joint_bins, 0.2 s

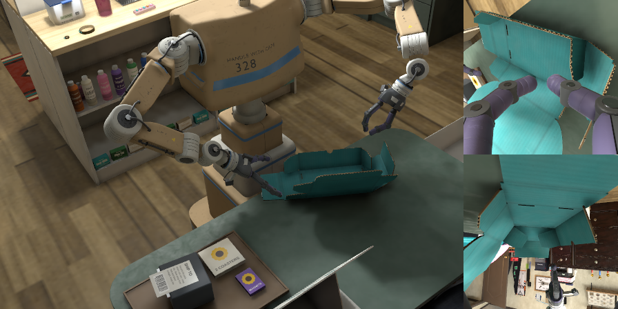R joints 74 64 -115 121 -3 -5 -31, 358 -157 69, 35 74 -57, -91 42 0, 126, tips 0 -87 139, 0 86 140. L joints 103 35 -118 79 -42 45 34, 447 166 144, -15 -63 -76, 35 69 -63, 9, tips 0 14 145, 0 -11 145. Torso joints 412. Base. Camera 1369 -875 1196, -67 38 -64, 56 83 -9

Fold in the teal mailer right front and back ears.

103 124 126 131 158 110 115 255 128 126 127 128 129 127 136 101 132 138 118 97 142 17 128 129 129 128 127 129 128 128 128 128
